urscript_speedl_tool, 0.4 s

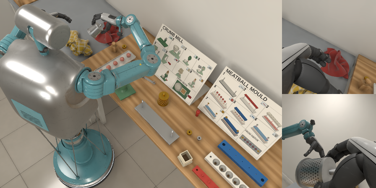R -234 997 1140, -64 77 10, -65 -60 46, 52, tips 15 13 125, 25 80 125, 7 80 125. L -442 1056 1225, 79 58 -16, -9 -15 -98, 88, tips 15 6 124, 24 -97 125, 6 -99 125. Base. Camera 2150, 1 83 56, 100 -1 0

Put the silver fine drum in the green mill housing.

speedl(in_tool([-0.006, -0.012, -0.022, -0.25, 0.11, 0.66]), a=5) # right
rq_move(157) # right
set_thumb([0.000, 0.000, 0.000]) # right
set_index([0.000, 0.000, 0.000]) # right
set_middle([0.000, 0.000, 0.000]) # right
speedl(in_tool([0.077, 0.020, 0.046, -0.34, 0.09, -0.59]), a=5) # left
rq_move(28) # left
set_thumb([0.000, -0.002, 0.000]) # left
set_index([0.000, 0.000, 0.000]) # left
set_middle([0.000, 0.000, 0.000]) # left
set_base([0.000, 0.000, 0.000])
